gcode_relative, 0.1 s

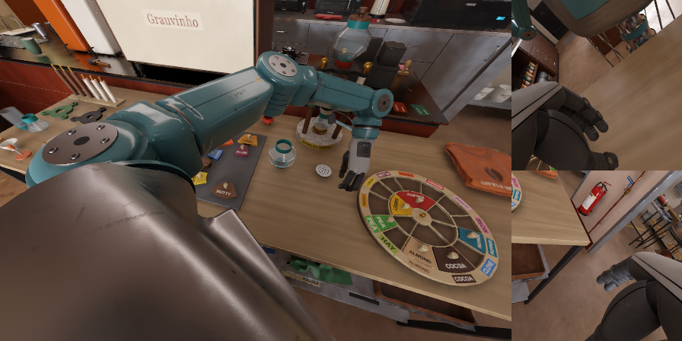R 326 -459 203, 0 0 -100, 94 -34 0, 96, tips 15 -12 123, 21 106 124, 4 106 125. L 515 132 88, 0 0 -100, 71 70 0, 26, tips 15 -26 125, 24 -67 126, 6 -67 125. Base. Head 52 52. Camera 112 61 522, 39 49 -78, 78 -62 0

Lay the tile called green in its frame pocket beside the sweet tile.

T2 G91 G1 X0.0 Y0.0 Z0.0 A0.0 B0.0 C0.0 S26.1
M100 (base) -4.7 9.0 -0.5
